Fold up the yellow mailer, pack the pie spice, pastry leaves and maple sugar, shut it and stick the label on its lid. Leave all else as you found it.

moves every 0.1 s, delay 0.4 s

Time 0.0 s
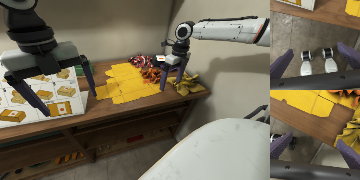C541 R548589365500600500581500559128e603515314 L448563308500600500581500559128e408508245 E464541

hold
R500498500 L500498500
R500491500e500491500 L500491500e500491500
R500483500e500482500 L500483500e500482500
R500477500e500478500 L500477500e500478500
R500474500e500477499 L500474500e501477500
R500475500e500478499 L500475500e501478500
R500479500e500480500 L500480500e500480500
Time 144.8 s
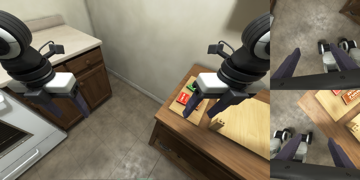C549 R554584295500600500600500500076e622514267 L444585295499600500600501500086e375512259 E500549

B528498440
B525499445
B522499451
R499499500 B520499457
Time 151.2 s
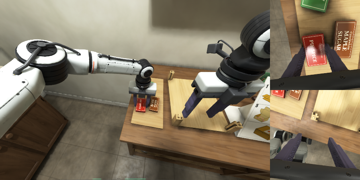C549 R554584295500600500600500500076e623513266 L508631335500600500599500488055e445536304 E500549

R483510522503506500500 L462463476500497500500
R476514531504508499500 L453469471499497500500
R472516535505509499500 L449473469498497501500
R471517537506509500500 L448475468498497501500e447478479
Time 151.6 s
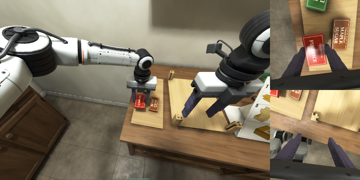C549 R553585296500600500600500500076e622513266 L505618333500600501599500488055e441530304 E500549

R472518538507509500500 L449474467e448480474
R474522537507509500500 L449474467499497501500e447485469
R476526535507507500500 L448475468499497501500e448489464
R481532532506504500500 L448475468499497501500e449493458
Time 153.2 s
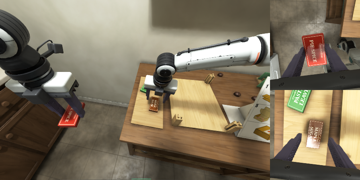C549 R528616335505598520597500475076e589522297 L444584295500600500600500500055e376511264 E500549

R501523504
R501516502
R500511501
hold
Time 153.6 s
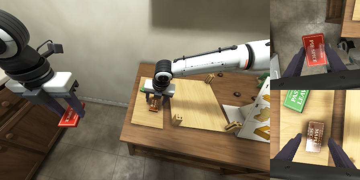C549 R528626337506598520597499474076e587527299 L444584295500600500600500500055e376511264 E500549

R500501500
hold
R500500500500500500460
hold
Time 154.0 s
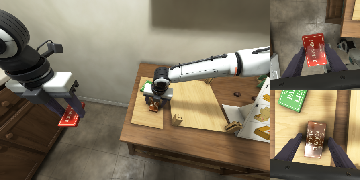C549 R528631337506598520597500474076e586530299 L444584295500600500600500500055e376511264 E500549

hold
hold
hold
hold
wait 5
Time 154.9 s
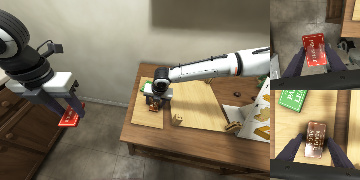C549 R528631337506598520597500474061e586530299 L444584295500600500600500500055e376511264 E500549

hold
R500487501
R499474505500501500500
R496476520500504500500e494489501
R492487535500507500500e480499507
R489495543500509500500e473506509
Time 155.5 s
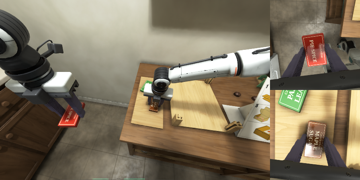C549 R528631337506598520597500474049e586530299 L444584295500600500600500500055e376511264 E500549

R490499545500509500500e469510509
R490499546501509500500e464513509
R490500545502509500500e463517507
R491506537502507500500e466518504
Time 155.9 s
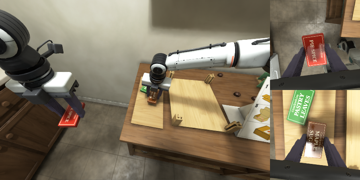C549 R526623348507598519594500467049e583527300 L444584295500600500600500500055e376511264 E500549

R495512526501504500500e472517501
R498512514501502500500
R499509504501501500529
R500505500
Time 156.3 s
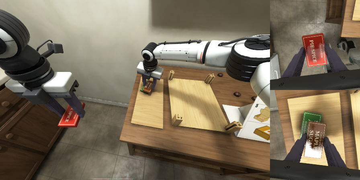C549 R521623367510598518589499454049e567533304 L444584295500600500600500500055e376511264 E500549

hold
hold
hold
hold
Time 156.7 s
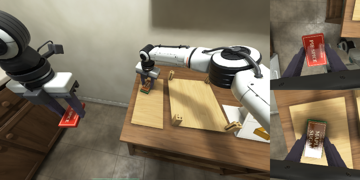C549 R520627372510598518588500452049e559540304 L444585295500600500600500500055e376511264 E500549

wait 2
R500505500
R500510500
R499511500
R500507501
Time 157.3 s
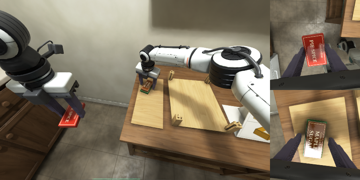C549 R520628372510598518588500452078e559540304 L444584295500600500600500500055e376511264 E500549

R500503500
hold
R500501500500500500466
hold
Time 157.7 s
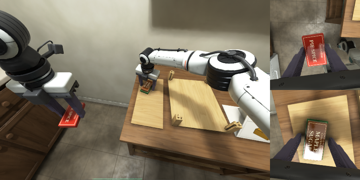C549 R520631372510598518588500452078e558542304 L444584295500600500600500500055e376511264 E500549

hold
hold
hold
hold
hold
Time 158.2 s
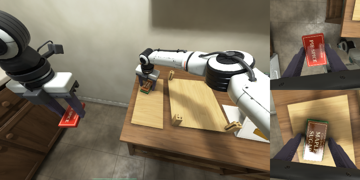C549 R520632372510598518588500452070e558542304 L444584295500600500600500500055e376511264 E500549

hold
R500496500
R500489499
R499475498
R499464494
R503457486e521467498
R508455477500499500500e529463496
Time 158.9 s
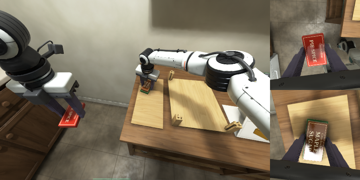C549 R520631372510598518588500452056e558542304 L444584295500600500600500500055e376511264 E500549

R516462467499494500500e541466491
R521471460499489500500e548472486
R525477456499487500500e549477482 L500500500
R526479455499488500500e546481479
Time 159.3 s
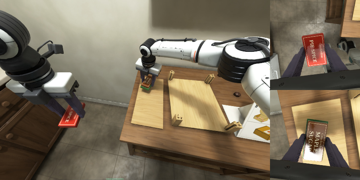C549 R521617369510598519588500452056e564532304 L444584295500600500600500500055e376511264 E500549

R526480455499489499500e544484476
R526480455499489499500e541488474
R526480455498489500500e539490471
R526480455498489500500e539491467
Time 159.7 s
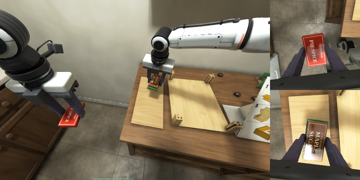C549 R529603353507598521594501465056e584519298 L444584295500600500600500500055e376511264 E500549

R526480454499489499500
R526481455499489499500
R523483460499491499500
R518486468499493500500
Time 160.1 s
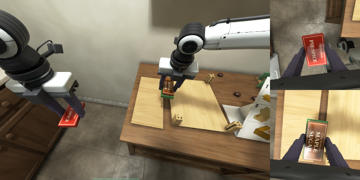C549 R541593331503598521599501483056e608512283 L444584295500600500600500500055e376511264 E500549

R510492482499495500500
R504498494
hold
hold
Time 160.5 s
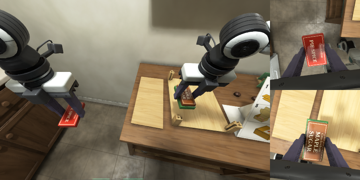C549 R551586315500598522600500496056e619512271 L444584295500600500600500500055e376511264 E500549

hold
B499500497
B498500492
B497500485
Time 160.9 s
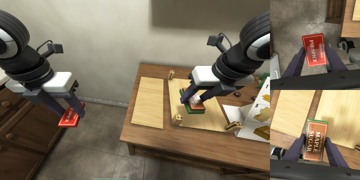C549 R553584310499598521600500501056e623514266 L444584295500600500600500500055e376511264 E500549

B495500479
B494500473
R500499499 B493500467
B492500461
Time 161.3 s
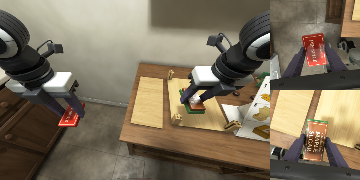C549 R554584310500598521600500501056e623514266 L444584295500600500600500500055e376511264 E500549

L501500500 B490501456
B489501451
B488501446
R501500500 B488500442
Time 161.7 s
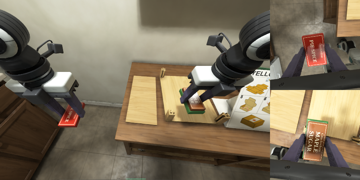C549 R553584310500598521600500501056e623514266 L444584295500600500600500500055e376511264 E500549

R501500500500501499500 B487500438
B485501433
R500499499500500500500 B484501429
L500499500 B484501426
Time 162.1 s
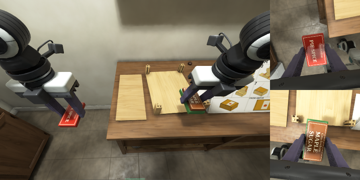C549 R553584310499598521600500501056e623514266 L444584295500600500600500500055e376511264 E500549

B484501424
B483502422
B482502419
B482501417
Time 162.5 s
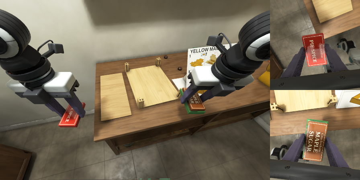C549 R554584310500598521600500500056e623514266 L444584295500600500600500500055e376511264 E500549

B482501416
B482501416
B482502416
B482502416
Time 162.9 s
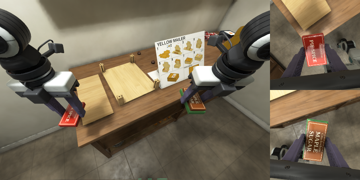C549 R554584310500598521600500500056e623514266 L444584295500600500600500500055e376511264 E500549

B482501417
B482501418
L500500500501501500500 B482501419
B483501421
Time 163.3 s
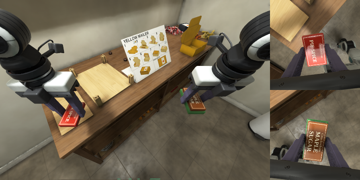C549 R554584310500598521600500500056e623514266 L444584295500600500600500500055e376511265 E500549

B484501424
B484501427
B485501430
B486501434
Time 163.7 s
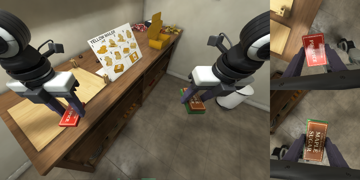C549 R554584310500598521600500500056e623514266 L444584295500600500600500500055e376511264 E500549

B486501438
B487501442
B488501447
B490500452
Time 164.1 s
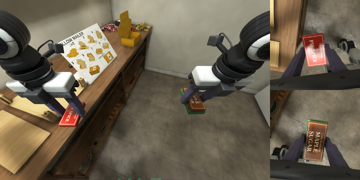C549 R554584310500598521600500500056e623514266 L444584295500600500600500500055e376511264 E500549

B491500457
B492500462
L499500499 B493500468
R499499500 B494500474
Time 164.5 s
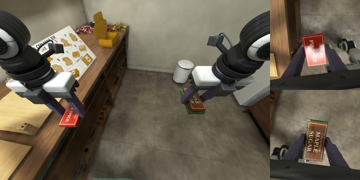C549 R554584310500598521600500500056e623514266 L444584295500600500600500500055e376511265 E500549

L500500500500499500500 B495501480
B497500486
R499500501 L499500500 B499500492
hold
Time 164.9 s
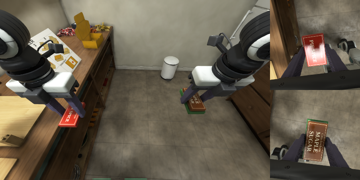C549 R554584310500598521600500500056e623514266 L444584295500600501600500500055e376511264 E500549

B503500500
B507500500
B512500500
B516500500
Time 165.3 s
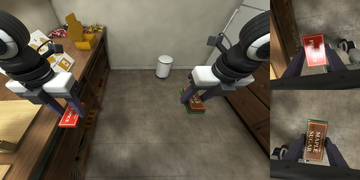C549 R553584310500598521600500500056e622513266 L444584295500600501600500500055e376511264 E500549

B521500500
B525500500
B529500500
B532500500
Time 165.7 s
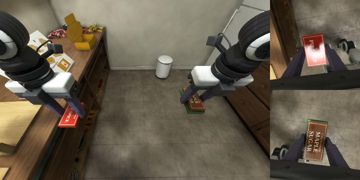C549 R553584310500598521600500500056e622513267 L444584295500600501600500500055e376511264 E500549

B536500500
B540500500
B544500500
B547500500
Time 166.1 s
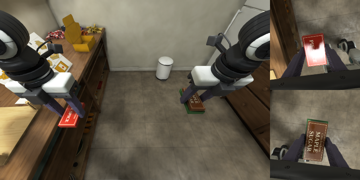C549 R553584310500598521600500500056e622513267 L444584295500600501600500500055e376511264 E500549

B551500500
B554500500
B557500500
B559500500
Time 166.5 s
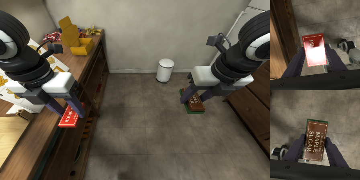C549 R553584310500598521600500500056e622513267 L444584295500600501600500500055e376511264 E500549

B562500500
B564500500
B566500500
B568500500
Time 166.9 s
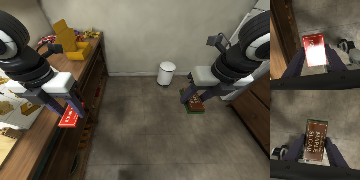C549 R553584310500598521600500500056e622513266 L444584295500600501600500500055e376511264 E500549

B570500500
B572500500
B573500500
B573500500
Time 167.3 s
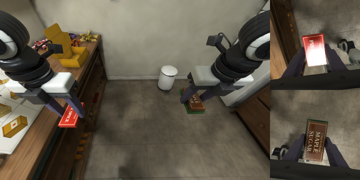C549 R553584310500598521600500500056e622513266 L444584295500600501600500500055e376511264 E500549

B574500500
B575500501
B575500501
B574500500
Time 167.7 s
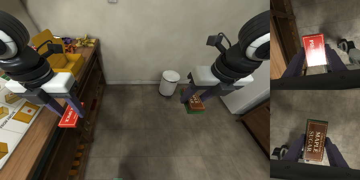C549 R553584310500598521600500500056e622513266 L444584295500600500600500500055e376511264 E500549

B574500500
B574500500
B573500500
B572500500
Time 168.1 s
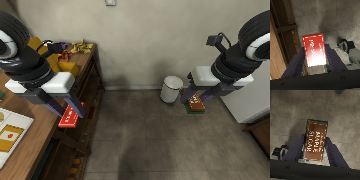C549 R553584310500598521600500500056e622513270 L444584295500600500600500500055e376511268 E500549

B570500500
B569500500
B567500500
B565500500
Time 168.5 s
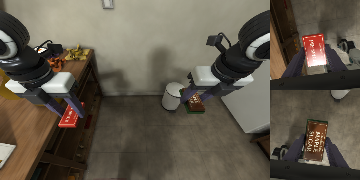C549 R553584310500598521600500500056e622513266 L444584295500600500600500500055e376511264 E500549

B563500500
B561500500
B558500500
B554500500
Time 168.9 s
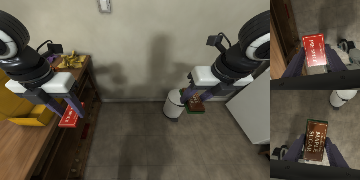C549 R553584310500598521600500500056e622513266 L444584295500600500600500500055e376511264 E500549

R500499499 L500499499 B551500501
B549500501
B546500500
B541500500
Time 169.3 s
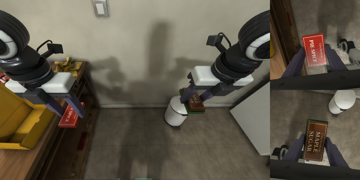C549 R553584310500598521600500500056e622513266 L444584295500600500600500500055e376511264 E500549

B537500500
B534500500
B530500500
B526500500
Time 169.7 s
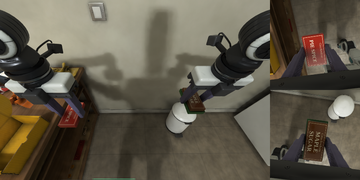C549 R553584310500598521600500500056e622513266 L444584295500600500600500500055e376511264 E500549

B522500500
B518500500
B514500500
B509500500
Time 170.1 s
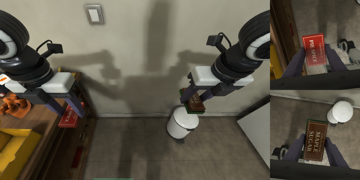C549 R553584310500598521600500500056e622513266 L444584295500600500600500500055e376511264 E500549

B504500500
B501500501
B501500506
B503500513
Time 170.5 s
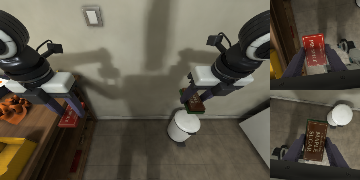C549 R553584310500598521600500500056e622513266 L444584295500600500600500500055e376511264 E500549

B505500520
B506500527
B507500533
R499499500 B508500539
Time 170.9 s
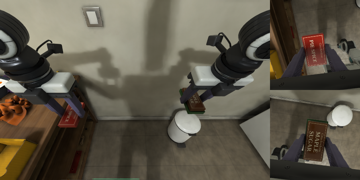C549 R553584310500598521600500500056e622514267 L444584295500600501600500500055e376511264 E500549

L499500500 B509501545
R499500501500499500500 B510501551
B511501556
B512500561
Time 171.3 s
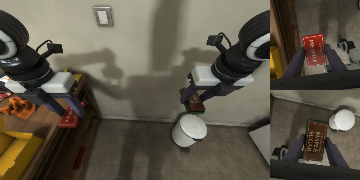C549 R553584310500598521600500500056e622513266 L444584295500600501600500500055e376511264 E500549

L500500499 B513501566
B514501570
B514501573
B515501576
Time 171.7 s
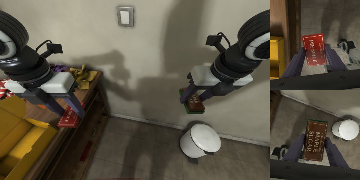C549 R553584310500598521600500501056e622513267 L444584295500600501600500500055e375511264 E500549

B516501579
B516501581
B516501582
B516501583
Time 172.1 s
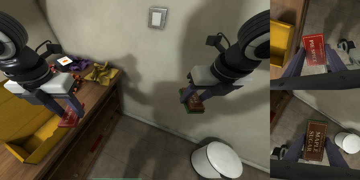C549 R553584310500598521600500501056e622513267 L444584295500600501600500500055e375512264 E500549

B517502584
B517502583
R499499500 B516501582
B516501581
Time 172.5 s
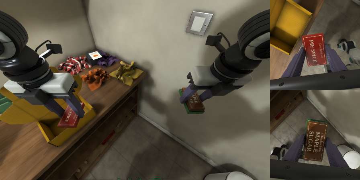C549 R553584310500598521600500501056e622513267 L444584295500600501600500500055e375512264 E500549

B516501580
B515501577
B514501574
B514501570
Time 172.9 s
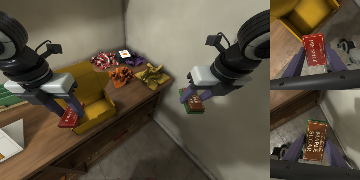C549 R553584310500598520600500501056e622513267 L444584295500600501600500500055e375512263 E500549

B513501566
B512501562
B511500557
B510500552
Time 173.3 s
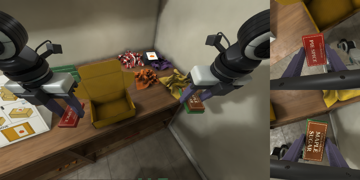C549 R553584310500598521600500501056e622513267 L444584295500600501600500500055e375512264 E500549

R501500500 B509500546
B508501540
B507501534
R500499499 B506500528
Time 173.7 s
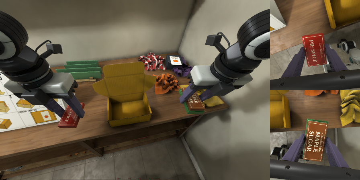C549 R553584310500598521600500501056e622513267 L444584295500600501600500500055e375512264 E500549

L501500501 B504500521
B503500514
R501499499 B502500507
hold
